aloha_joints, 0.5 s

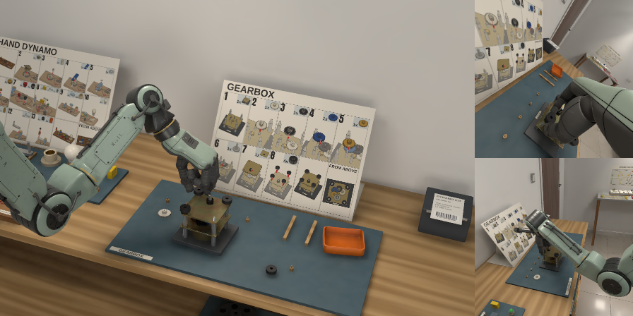R joints 22 21 97 -36 -100 58, 564 -311 983, 1 -2 -100, -2 -100 2, 12, tips 19 34 148, 21 78 150, 8 52 89, -14 48 79. Torso joints 736. Camera -777 -712 1944, 83 19 -53, 25 -97 4
[0.377, 0.368, 1.689, -0.623, -1.746, 1.007, 0.10, 0.019, 0.034, 0.148, 0.021, 0.078, 0.150, 0.008, 0.052, 0.089, -0.014, 0.048, 0.079, 0.736]

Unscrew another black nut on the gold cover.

[0.368, 0.379, 1.673, -0.642, -1.766, 1.032, 0.00, 0.020, 0.049, 0.144, 0.023, 0.062, 0.145, 0.008, 0.052, 0.085, -0.014, 0.048, 0.075, 0.736]
